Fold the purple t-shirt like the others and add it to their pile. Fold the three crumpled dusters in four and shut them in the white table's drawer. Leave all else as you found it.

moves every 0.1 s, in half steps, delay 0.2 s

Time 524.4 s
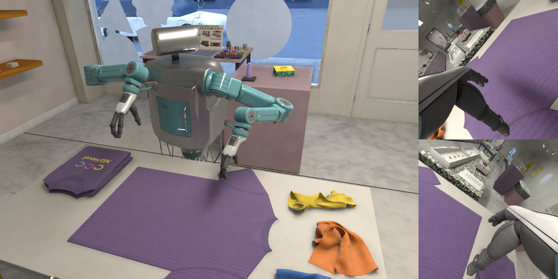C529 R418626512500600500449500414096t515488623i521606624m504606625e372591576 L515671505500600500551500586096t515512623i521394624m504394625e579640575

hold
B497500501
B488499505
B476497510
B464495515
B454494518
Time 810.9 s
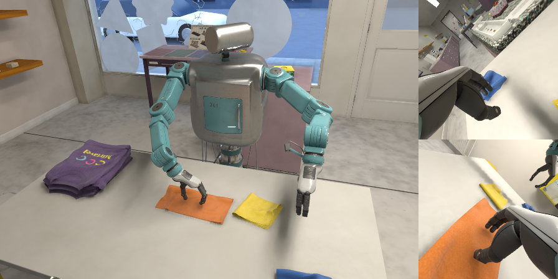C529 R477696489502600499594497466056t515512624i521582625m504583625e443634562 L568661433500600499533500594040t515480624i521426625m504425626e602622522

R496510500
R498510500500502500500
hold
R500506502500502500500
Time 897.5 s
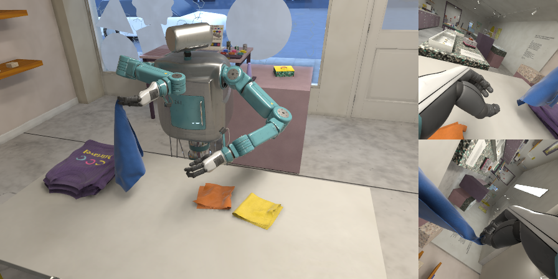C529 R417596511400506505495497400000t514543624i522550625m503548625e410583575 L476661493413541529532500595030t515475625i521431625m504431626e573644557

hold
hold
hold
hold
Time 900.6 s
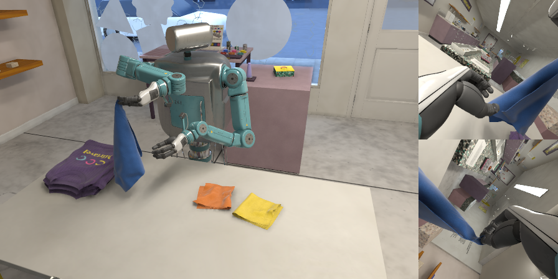C529 R417596511400506505495497400000t514543624i522550625m503548625e410583575 L438653516403518482481500598027t515474625i521433625m504433626e534681583

L476498509500494500500e476500501
L480498507500496500500e480500499
L488500504e488500500
Le496500500
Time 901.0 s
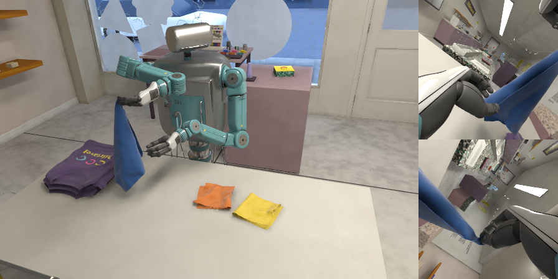C529 R417596511400506505495497400000t514543624i522550625m503548625e410583575 L433653518404517478477500597027t515474625i521433625m504433625e528681584

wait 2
L500500500
hold
L496500500500500502500
L488500502500500504500e496500498
L484502501498500506500e494498496
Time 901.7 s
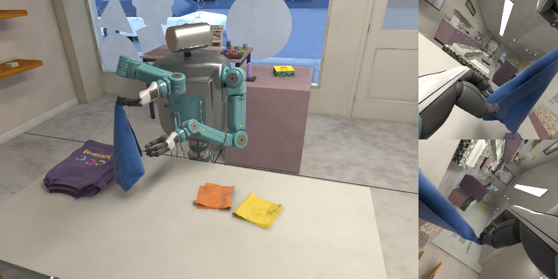C529 R417596511400506505495497400000t514543624i522550625m503548625e410583575 L432653518404517478477500597027t515474625i521433625m504433625e528681584

L484500501498500508500e494500498
L482500501498500508500e492500500
L482500503498500508500e492500500
L482504503500500508500e492500500
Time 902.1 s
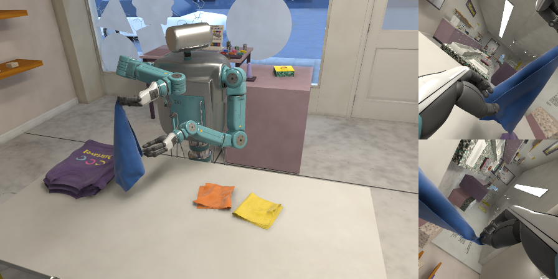C529 R417596511400506505495497400000t514543624i522550625m503548625e410583575 L429653519403512477477500597027t515474625i521433625m504433625e526681584

L482506505500502508500e494500502
L482508505498502508500e492500506
L482508507498502508500
L480508507498504508500
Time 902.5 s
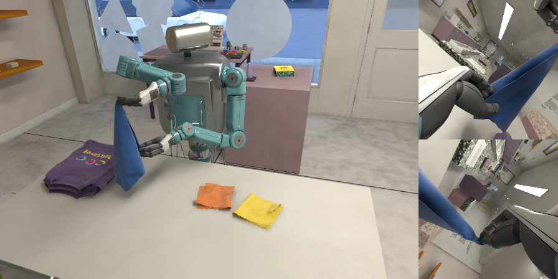C529 R417596511400506505495497400000t514543624i522550625m503548625e410583575 L425653519403506478478500598027t515474625i521433625m504433625e524681584

L482508505498504508500t500499500m500501500
L488506502500504506500t500497500i500501500
L496504498500506504500t501489498i500506499m500504499
L500502496500508504500t500496500i500504500m500504500
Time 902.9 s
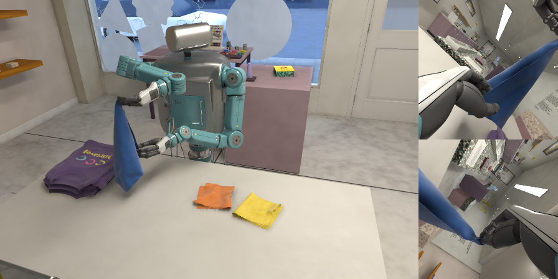C529 R417596511400506505495497400000t514543624i522550625m503548625e410583575 L421655521402501480480500598026t515474625i521433625m504433625e522681586

L502502494500508504500t501490498i500506499m500504499
L502502494500508504500t499501501i500500501m500502501
L502502494500508504500t500497499i500502499m500502499
L502504494500508504500t500490497i500507498m500505499
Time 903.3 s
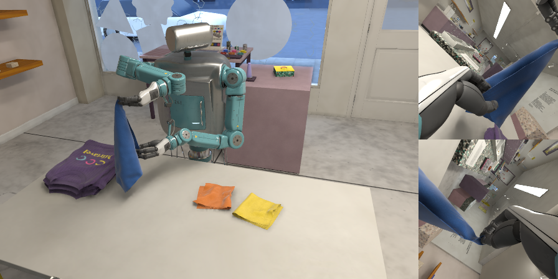C529 R417596511400506505495497400000t514543624i522550625m503548625e410583575 L421655520401498486486500599012t516465624i521438625m504437625e524681584

L502502494498508504500t500499500i500504500m500504500
L502502494498508504500t499500501i500501501m500504500
L502502494500508504500i500500502m500503501
L502502494500508504500t500500501i500503500m500504500
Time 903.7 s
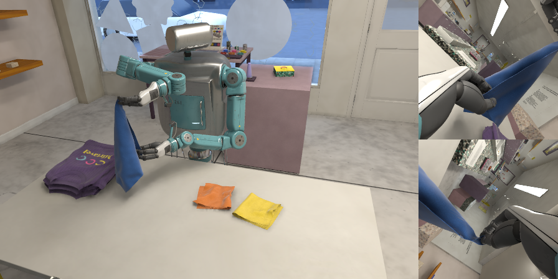C529 R417596511400506505495497400000t514543624i522550625m503548625e410583575 L421656519400495492492500600004t516461623i521442624m504442625e527680581

L502502494500508504500t500497500i500505500m500504500
Lt500496500i500505500m500505500
Lt500496500i500505500m500505500
Li500505500m500505500
